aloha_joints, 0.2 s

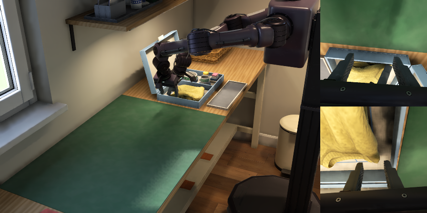R joints 70 -6 -91 44 -62 -32 132, 616 50 50, 38 -5 -92, 0 100 -6, 37. L joints 87 38 -110 75 -53 22 41, 568 167 100, 0 -40 -91, 100 1 -1, 71. Torso joints 786. Base. Camera -210 1775 954, 41 -79 -46, -89 -45 -2
[1.525, 0.672, -1.916, 1.301, -0.931, 0.384, 0.723, 0.64, 1.228, -0.105, -1.592, 0.774, -1.078, -0.566, 2.307, 0.33, 0.786, 0.000, 0.000, 0.000]

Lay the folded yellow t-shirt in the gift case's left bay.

[1.524, 0.671, -1.916, 1.301, -0.931, 0.383, 0.723, 0.64, 1.250, -0.064, -1.581, 0.858, -1.118, -0.572, 2.356, 0.38, 0.786, 0.000, 0.000, 0.000]
